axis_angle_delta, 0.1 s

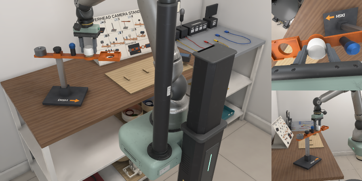R 490 104 278, 0 0 -100, 73 68 1, 49. Base. Camera -552 616 809, 66 -50 -56, -61 -79 -1

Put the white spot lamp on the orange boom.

position: 0.0 0.0 -1.0; gripper: 3.9
base: 0.0 0.0 0.0
